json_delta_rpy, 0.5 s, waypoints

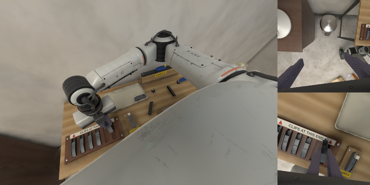R 344 -6 867, 1 0 -100, 4 -100 1, 17. L 323 493 1125, 0 0 -100, 0 -100 0, 128. Base. Head -35 52. Camera 132 -43 1311, 50 -35 -79, -57 -82 0

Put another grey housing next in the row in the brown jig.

{"right": {"position": {"x": -18.7, "y": 29.0, "z": -7.3}, "rotation": {"roll": 0.5, "pitch": 0.3, "yaw": -13.3}, "grip": 0.00}, "left": {"position": {"x": 0.0, "y": 0.0, "z": -0.1}, "rotation": {"roll": -0.1, "pitch": 0.0, "yaw": 0.0}}, "base": {"forward": -0.1, "left": 0.0, "turn_left": 0.0}}
